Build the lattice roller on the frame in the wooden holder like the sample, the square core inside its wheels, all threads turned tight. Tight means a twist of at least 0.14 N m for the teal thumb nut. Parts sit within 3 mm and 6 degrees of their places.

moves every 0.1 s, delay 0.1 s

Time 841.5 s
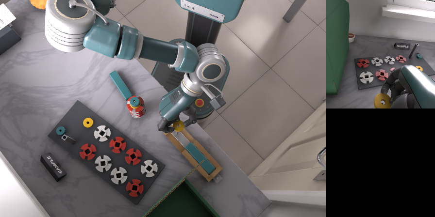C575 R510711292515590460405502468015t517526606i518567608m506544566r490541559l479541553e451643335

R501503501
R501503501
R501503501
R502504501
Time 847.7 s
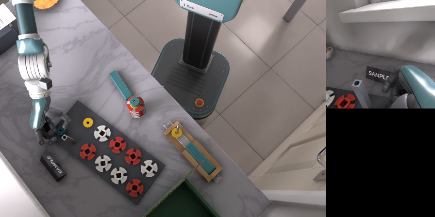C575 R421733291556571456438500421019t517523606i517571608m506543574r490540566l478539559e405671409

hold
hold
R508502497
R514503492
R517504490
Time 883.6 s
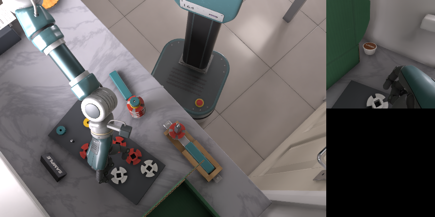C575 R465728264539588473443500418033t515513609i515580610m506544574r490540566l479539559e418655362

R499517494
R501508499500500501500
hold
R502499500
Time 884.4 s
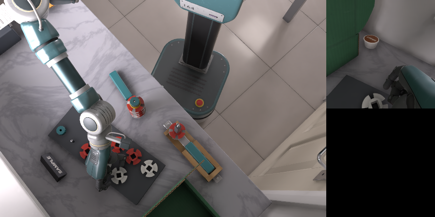C575 R463736261536590477447500415033t515513609i515580610m506544574r490540566l479539559e420660358

R508509499
R506508499
R503506500
R502504501
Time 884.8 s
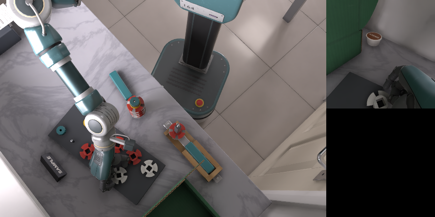C575 R466740260536590477446500416033t515513609i515580610m506544574r490540566l479539559e421662356

hold
hold
hold
R501500500t501505497i501495497
R501501500
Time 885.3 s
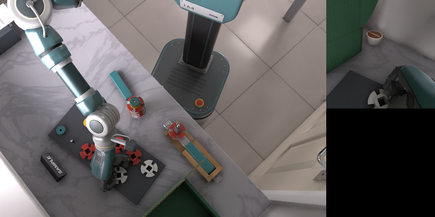C575 R466741260536590477446500416032t515514609i516579610m506544574r490540566l479539559e421663356

hold
Rt500499500i500501500
Rt499502500i500498499m500500499r500500499l500500499
R501498501t500504500i501495499m500500497r500500497l501500497
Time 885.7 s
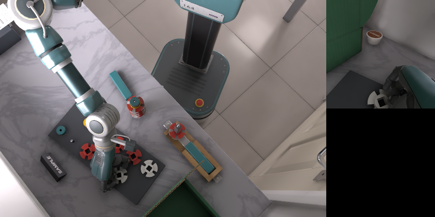C575 R466741260536590477446500416029t516516607i516578608m506544574r490540566l479539559e421664356

R501491501t501508498i501492498
R502483502500501500500m500500497r500500497l501501497
R506476505499504499500m500500497r500500497l501500498
R511473509498508497500m500500497l500500498
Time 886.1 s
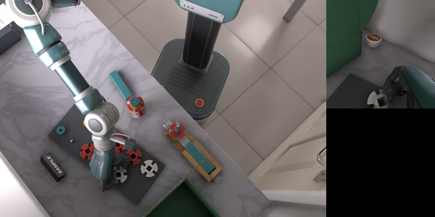C575 R466735261536590476445500417028t517517607i516577608m506544570r490540562l479540556e420660357

R516474513497513496500t499507498m500500497r500500497l500500498
R519476516496516495500m500500497l500500498e500495502
R523478519496518495500m500500497r500501497l500501498e503493498
R526478522496519496500
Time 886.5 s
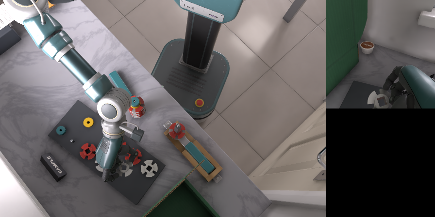C575 R473725267536586463428500431028t517517607i516578608m506544566r490540559l479540553e420658358

R531477525497519498500m500500497l500501498
R534475528498519499500r499501499
R536476531499519499500
R537478535500519500500m500501499r500501499l500501499
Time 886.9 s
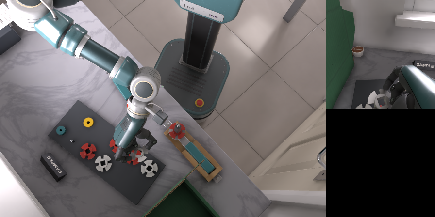C575 R484716276528583452414500450028t516517607i516578608m506544564r490541557l478541551e424655354

R537481537501520500500e538484469
R537484537502520501500e541482469
R535489536505519501500r499501499e548478472
R533493533508518502500e551471478
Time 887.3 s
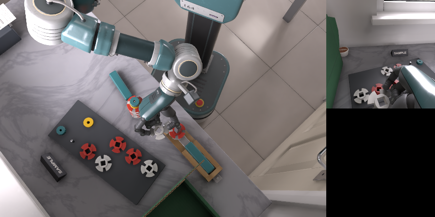C575 R499708292512584447402500479029t516517607i516578608m506545563r490542556l478542551e444646339

R529496529509516501500e550467487
R525499524509514501500e544471493
R518502517507510501500e532480496
R512504510505506500500e521490497
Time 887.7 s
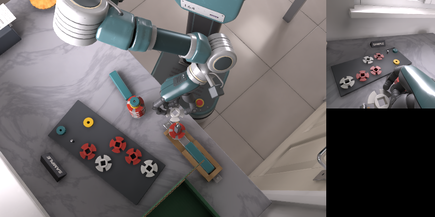C575 R509708303500589455400499498029t516517607i516578608m506545563r489543556l478542550e462634335

R506504505e509496499
hold
hold
R501499501
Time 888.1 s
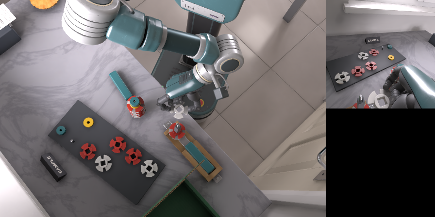C575 R510709304500590457400500501029t516517607i516578608m506545563r489543556l478542550e464633335

R501499499
R500500492
R500500484500499500500
R500500480500498500500
